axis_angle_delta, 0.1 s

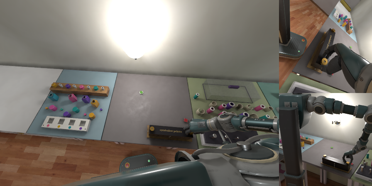R 226 -360 87, -2 0 -100, 30 95 0, 32, tips 15 22 124, 24 69 125, 6 70 125, -10 40 59, -22 40 53. Base. Camera 118 -18 822, 52 -9 -85, -17 -99 0

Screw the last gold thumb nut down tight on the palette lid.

position: 0.0 -0.1 -0.1; rotation: 0.02 -0.01 1.00 14.7; gripper: 3.3; thumb: 0.0 0.0 0.0; index: 0.0 0.0 0.0; middle: 0.0 0.0 0.0; ring: 0.0 0.0 0.5; little: 0.1 -0.1 0.4
base: 0.0 0.0 0.0
